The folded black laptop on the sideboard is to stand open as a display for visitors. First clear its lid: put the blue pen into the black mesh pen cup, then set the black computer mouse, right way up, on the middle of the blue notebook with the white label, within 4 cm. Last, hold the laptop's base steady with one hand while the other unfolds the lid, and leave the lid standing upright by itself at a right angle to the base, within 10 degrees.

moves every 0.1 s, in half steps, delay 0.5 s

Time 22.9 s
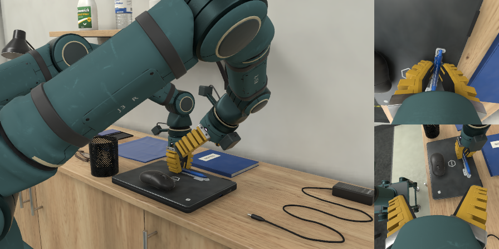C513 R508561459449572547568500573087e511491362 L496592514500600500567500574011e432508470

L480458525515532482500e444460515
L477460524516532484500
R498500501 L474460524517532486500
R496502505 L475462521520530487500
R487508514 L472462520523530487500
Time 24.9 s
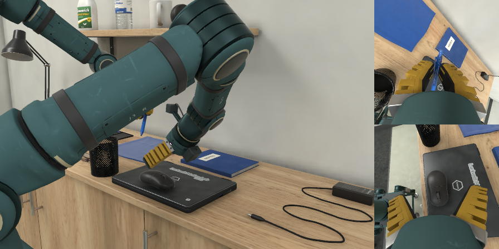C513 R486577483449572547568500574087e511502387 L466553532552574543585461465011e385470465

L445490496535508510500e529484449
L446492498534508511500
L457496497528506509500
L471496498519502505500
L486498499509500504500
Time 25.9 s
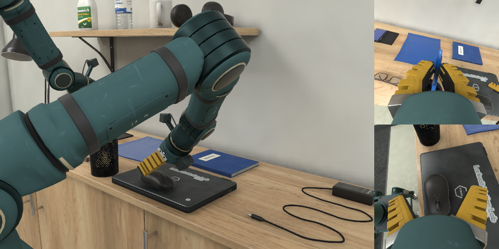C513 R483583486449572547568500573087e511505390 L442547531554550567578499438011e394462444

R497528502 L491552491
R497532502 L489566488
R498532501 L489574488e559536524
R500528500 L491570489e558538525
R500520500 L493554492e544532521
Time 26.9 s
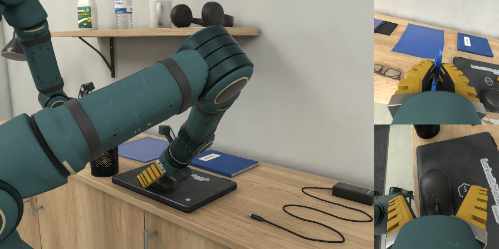C513 R482592486449572547568500573087e512510392 L439567528554550568578500438011e410471451

L500500500
R500500500500500500460 L500500500500500500512
hold
hold
hold
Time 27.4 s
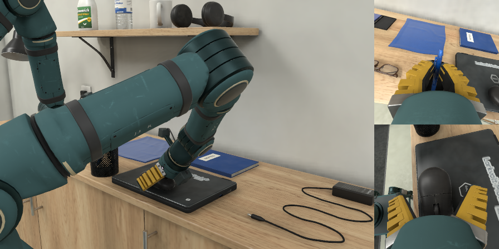C513 R482592486449572547568500573087e512511393 L439572528554550567578500438011e413474453

hold
hold
hold
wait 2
R500500500500500500492
hold
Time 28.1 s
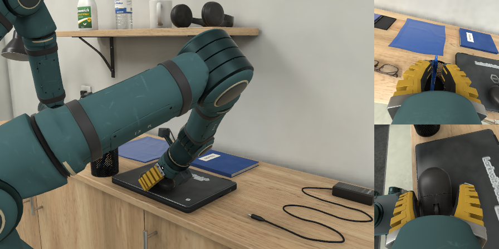C513 R482592486449572547568500573055e512511393 L439572528554550568578500438022e413474453

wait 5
R500494500 L500490500
R503484501 L500476500
R508474510500506500500 L505458502
R517470523500514500500 L516448505497502504500
R530472538500522500500 L541456512491504509500
R540480551500530500500 L565472519485504515500
R547488561500534500500 L592488522481504520500
R548496562500536500500 L602498519477504520500
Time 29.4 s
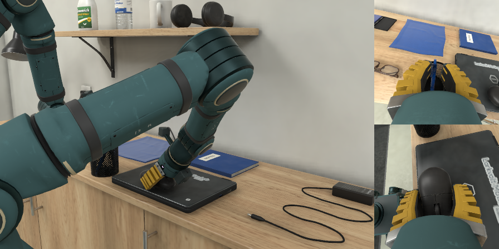C513 R483590486449572547568500573055e512509392 L439569528554550568578500438022e409471451

R544498554502532499500 L593504510476504518500
R535500547502528499500 L576502506477502513500
R534500545500526500500 L573502500478500510500
R540500551500530500500 L580504496473500508500
R546500559500534500500 L588510490465500508500
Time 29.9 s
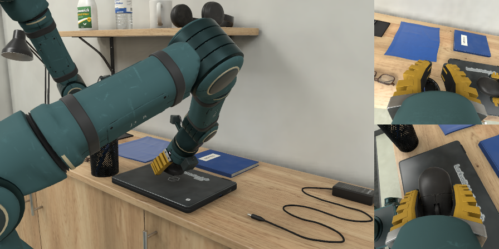C513 R492585498462572558584501555055e508507398 L455561532549564559576502435022e405469452

R549502564499538498500 L583514488459500505500
R550502561499536498500 L573518487460498502492
R550500561502536499500 L558518493462496498500
R550500561502536499500 L547522499463494495484
R549502564500538500500 L533524507462494494500
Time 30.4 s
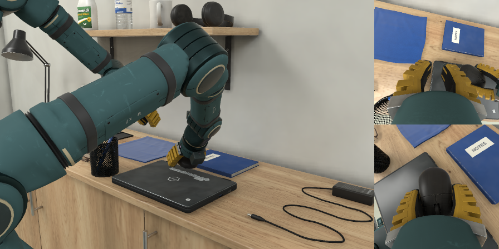C513 R502585511478572566595501531055e502509408 L477562532542580542575495435022e400479470

R547504561499536498500 L521528513463494491495
R545508555501532497500 L509528520465492490500
R539512549501528497500 L500532525464490488500
R527514536500520500500 L486534533464492488500
R515510523500514500500 L476536539464492485500
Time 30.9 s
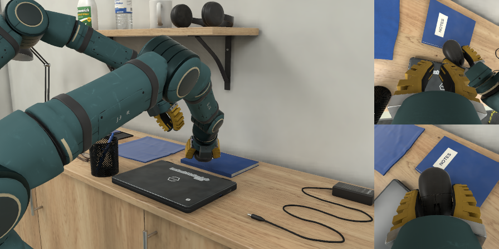C513 R516585528500572569600501499055e490516423 L493567531541590513578473443005e406496482

L466534542468492484500
L463534541471490484500
L470526533478492489500
L479518521484496493500
L491508509
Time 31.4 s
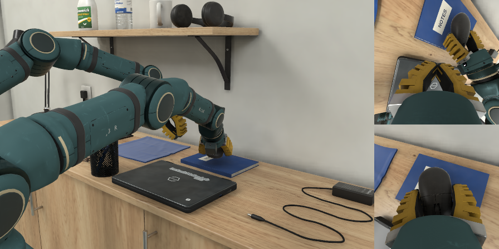C513 R525588540517572567597500475055e480535434 L493575538549586487578450461000e405514492

hold
L500498500500500500500
L499500498
hold
L500500500
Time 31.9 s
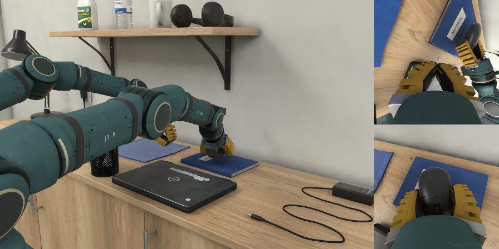C513 R526588541519572567596500473055e480536434 L486582546558577473574436478000e402526498

R500502500
R500508500
R500516500
R500524500
R500526500
R502520499
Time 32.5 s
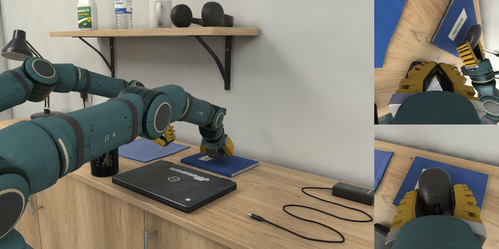C513 R526588541519572567596500473055e480536434 L485582546559576473574436478000e402526498

R500512500500500500528
R500504500
hold
hold
hold
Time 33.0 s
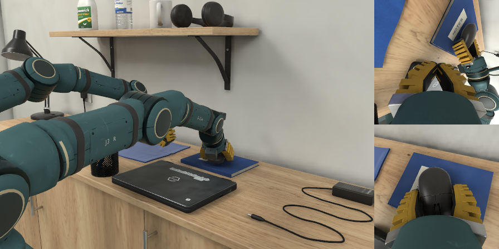C513 R526593541518572567596500473055e480540434 L485582546559577473574436478000e402526498

hold
hold
hold
R501490497
R497476490500500500504
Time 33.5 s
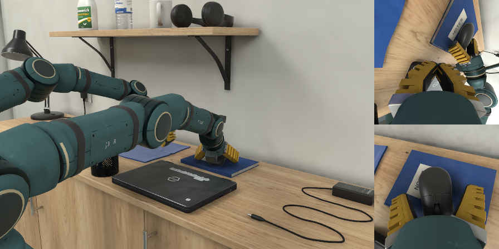C513 R526594541519572567596500473083e480540434 L485582546559577473574436478000e402526498

R495456478502498499500
R493446463502492499500
R496448443501484497500
R494462428503474496500
R492470415504466495500
R492474411504462495500
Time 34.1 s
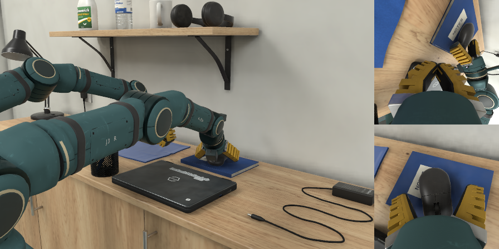C513 R525591540518572567596500473083e481531433 L485582546559577473574436478000e402526498

R493476410506460494500
R492476408506460494500
R493478410507460496500
R492478411506460494500
R488480413506462494500
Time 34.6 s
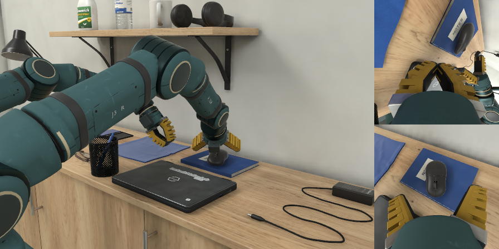C513 R523580522507569572600497493087e496508413 L485582546559577473574436478000e402526498

R479480425507468492500
R457488448510478485500
R431494474513488479500
R407500497516496475500
R394502511518502471500
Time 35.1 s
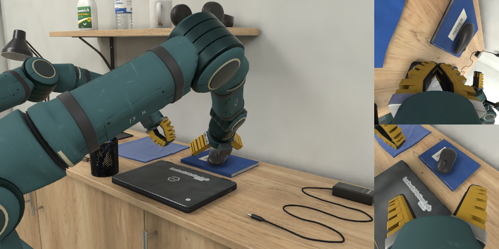C513 R521574499486565574596490527087e512504386 L485582546559577473574436478000e402526498

R390504516520506470500e452456550
R391502517520508470500e445460561
R391504515520508470500e440470570
R390502516519508469500e437480576 L500502500
R390502516519508469500e436490582 L501506502
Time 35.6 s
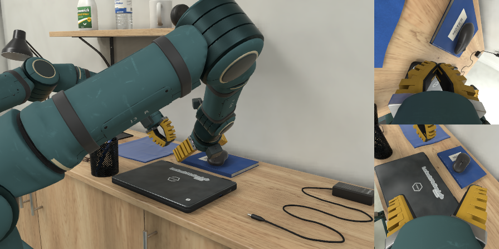C513 R504572490487560579588470537087e510497381 L485582546559577473574436478000e402526498

R394504515517508470500 L503514501
R411506513513508470500 L503528501
R429508512508510468500 L503540501
R452512508498512467500 L501546502
R476514506490516469500 L502542503
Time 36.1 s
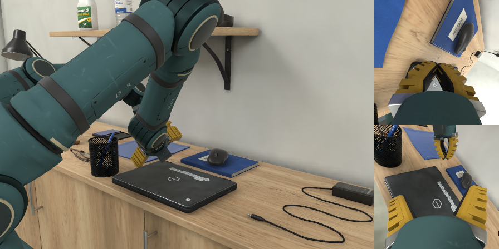C513 R475572494507545589578442524087e495490399 L485582546559577473574436478000e402526498

R490514506487518468500 L501534502
R493518504484516468500e444504536 L502528499
R493518504482516469500e447508532 L500520500
R495518503482518469500e447512532 L500512500
R495516503484518468500
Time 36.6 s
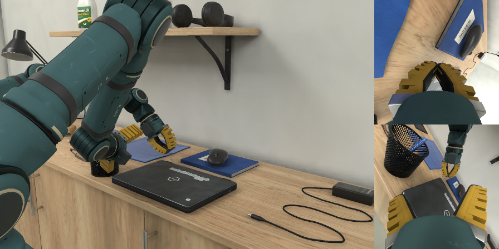C513 R457575497525536590559421515087e477490416 L486590546559577473574436478000e403533498

R493516504483516470500
R495520503486514476500 L500500500
R497520502489510481500
R498518501493506488500
R498512501
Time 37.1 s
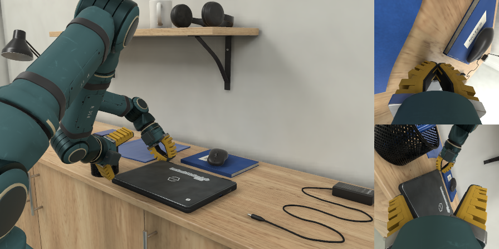C513 R455579498549537579537409520087e463492425 L486596546559577473574436478000e404536498

R500506500502502499500
hold
R500502500500500500500
R500500500
hold
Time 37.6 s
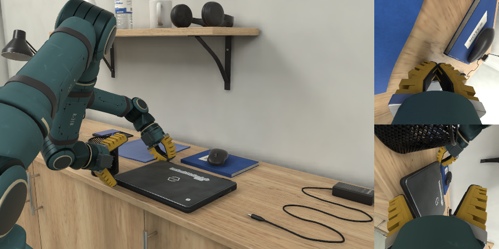C513 R454584499562535570523406526087e455497430 L486596546559577473574436478000e404536498

R503500505 L498500497
R509500511 L499500494
R515500515 L498500492
R516500516 L497500495
R516498516 L498500497
R516496516 L499500498
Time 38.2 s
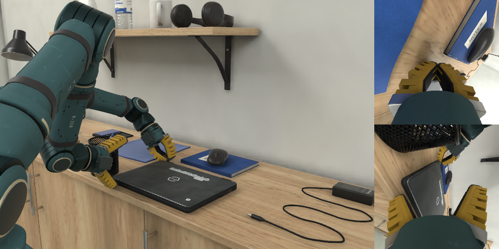C513 R454584499563534570523406525087e455497430 L486596546559577473574436478000e404535498

R515488515498500501500
R514478513499500503500
R514464513497500504500
R515454515496500505500e517472477
R518446520496500505500e519470473
